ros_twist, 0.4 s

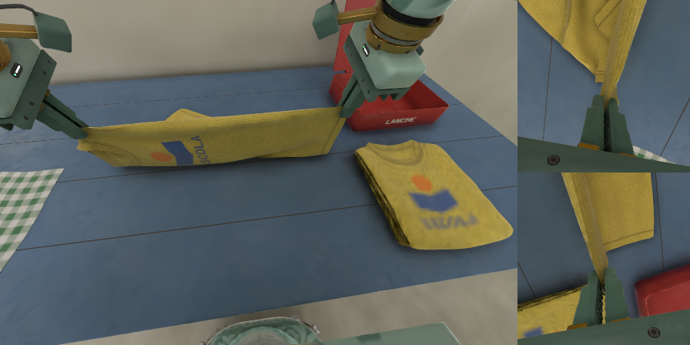R 513 -200 144, 22 0 -98, 98 1 22, 5. L 511 258 144, 23 0 -97, -97 -1 -23, 3. Base. Head -7 54. Camera 240 -9 352, 58 -7 -81, -12 -99 0

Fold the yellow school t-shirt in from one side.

right_twist: {linear: {x: -0.089, y: -0.001, z: -0.088}, angular: {x: -0.01, y: 0.23, z: 0.00}}
right_gripper: {position: 0.007}
left_twist: {linear: {x: -0.090, y: 0.000, z: -0.089}, angular: {x: 0.00, y: 0.23, z: 0.00}}
left_gripper: {position: 0.000}
cmd_vel: {linear: {x: 0.000, y: 0.000}, angular: {z: 0.000}}
head: {pan: 0.00, tilt: 0.00}
